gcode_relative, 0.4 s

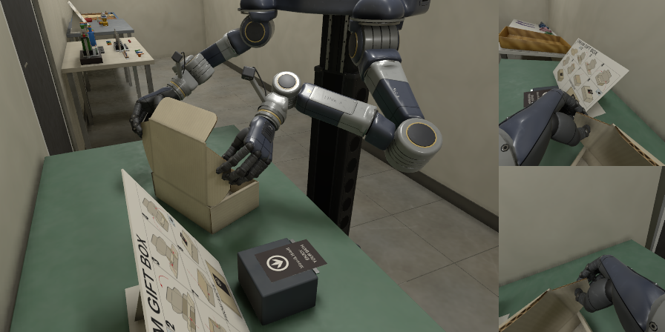R 556 -150 967, 60 50 -63, 63 -78 -1, 8, tips 15 38 122, 21 59 124, 4 64 125, -13 67 122, -28 63 110. L 543 160 967, 67 -40 -63, -50 -86 1, 12, tips 15 -33 124, 21 -56 126, 4 -63 126, -13 -68 122, -28 -56 109. Base. Camera 946 689 1328, -59 -65 -48, -73 68 -2

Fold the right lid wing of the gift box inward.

T1 G91 G1 X-19.9 Y17.5 Z-0.5 A-0.6 B-0.1 C-12.4 S0.0
T1 M100 (thumb) 0.0 3.7 -0.9
T1 M100 (index) 0.0 -2.5 -0.9
T1 M100 (middle) -0.1 -2.3 -0.4
T1 M100 (ring) 0.5 1.3 0.6
T1 M100 (little) 0.0 -1.0 0.0
T2 G91 G1 X-17.9 Y-30.5 Z-0.3 A0.3 B-0.3 C3.7 S0.0
T2 M100 (thumb) 2.2 -20.0 -7.2
T2 M100 (index) -0.7 9.9 -4.3
T2 M100 (middle) -0.1 6.6 -1.6
T2 M100 (ring) 0.1 -0.3 -0.7
T2 M100 (little) -0.1 -0.1 -0.5
